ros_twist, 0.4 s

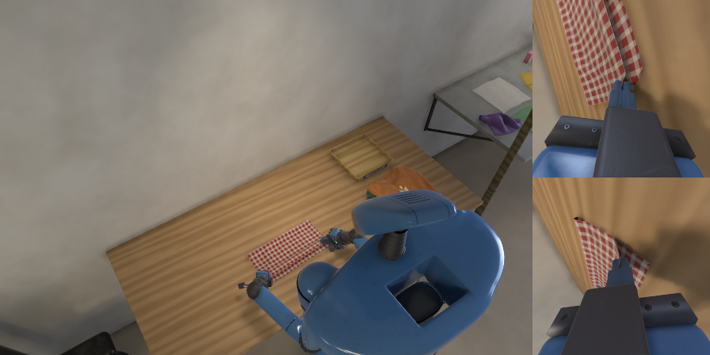R 508 -168 830, 62 30 -72, -66 -28 -69, 2. L 495 171 831, 47 -51 -72, -59 43 -69, 2. Base. Camera -385 643 2741, 56 -31 -77, -52 -85 -3

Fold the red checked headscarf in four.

right_twist: {linear: {x: -0.006, y: 0.001, z: -0.002}, angular: {x: -0.01, y: -0.02, z: 0.00}}
right_gripper: {position: 0.000}
left_twist: {linear: {x: -0.005, y: 0.000, z: -0.003}, angular: {x: 0.01, y: -0.01, z: -0.01}}
left_gripper: {position: 0.000}
cmd_vel: {linear: {x: 0.000, y: 0.000}, angular: {z: 0.000}}
